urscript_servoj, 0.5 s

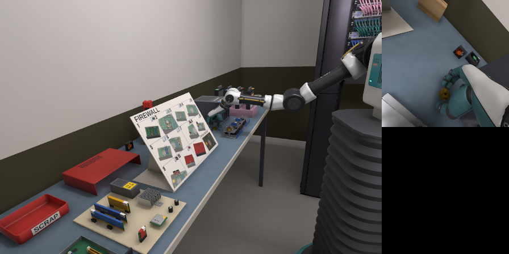R joints 46 15 51 12 -60 -3, 658 -385 14, 0 0 -100, 99 -12 0, 37, tips 15 20 124, 24 71 125, 6 73 125, -10 42 60, -22 39 55. Torso joints 395. Base. Camera 563 857 479, 18 -92 -34, -98 -16 -6
servoj([0.8029, 0.2636, 0.8935, 0.2129, -1.0512, -0.0540])
rq_move(157)
set_thumb([0.015, 0.020, 0.124])
set_index([0.024, 0.071, 0.125])
set_middle([0.006, 0.073, 0.125])
set_ring([-0.010, 0.042, 0.060])
set_little([-0.022, 0.039, 0.055])
set_torso([0.395])
set_base([0.000, 0.000, 0.0000])

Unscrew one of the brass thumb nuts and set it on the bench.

servoj([0.7984, 0.2670, 0.9431, 0.2095, -1.0977, -0.0399])
rq_move(219)
set_thumb([0.017, 0.041, 0.120])
set_index([0.023, 0.064, 0.124])
set_middle([0.006, 0.065, 0.122])
set_ring([-0.010, 0.041, 0.062])
set_little([-0.021, 0.039, 0.056])
